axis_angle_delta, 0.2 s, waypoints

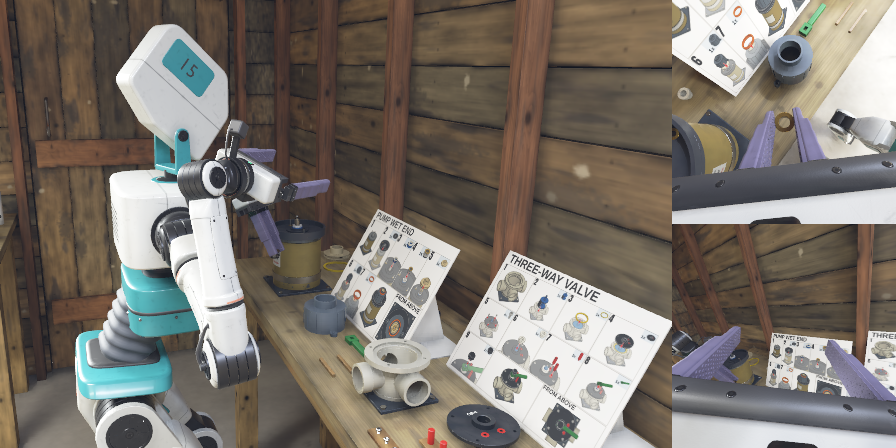R 250 -337 462, 82 56 -7, 51 -79 -33, 128. L 341 53 178, 31 -36 -88, -75 -66 1, 27. Base. Camera -159 -1420 656, 40 88 -25, 91 -41 2

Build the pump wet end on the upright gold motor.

right position: 0.0 0.0 0.0; rotation: -0.55 0.62 -0.56 0.1
left position: 1.0 3.4 3.9; rotation: 0.10 0.04 0.99 4.5; gripper: 1.7
